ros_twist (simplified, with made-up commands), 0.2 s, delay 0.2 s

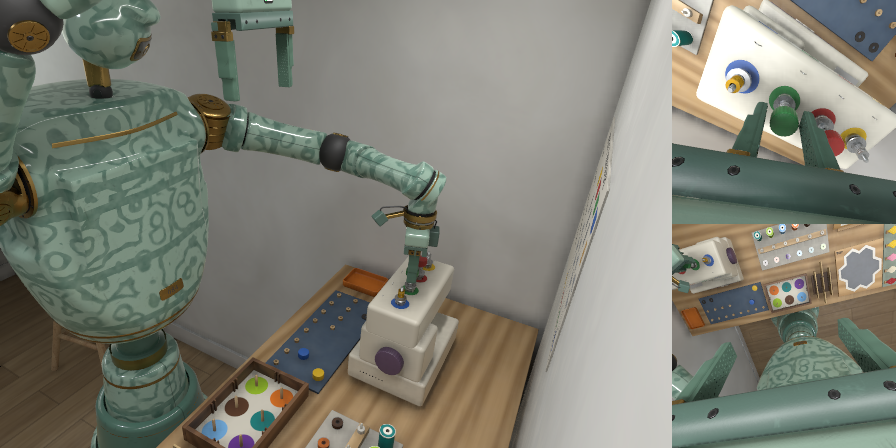R 382 11 712, 6 0 -100, 0 -100 0, 110. L 541 325 281, 1 -1 -100, -32 95 -1, 36. Base. Camera 801 -520 847, -42 78 -46, 87 50 4

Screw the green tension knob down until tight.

right_twist: {linear: {x: 0.000, y: 0.000, z: 0.000}, angular: {x: 0.00, y: 0.00, z: 0.00}}
right_gripper: {position: 0.110}
left_twist: {linear: {x: 0.000, y: -0.002, z: 0.002}, angular: {x: -0.01, y: 0.01, z: 2.01}}
left_gripper: {position: 0.036}
cmd_vel: {linear: {x: 0.000, y: 0.000}, angular: {z: 0.00}}
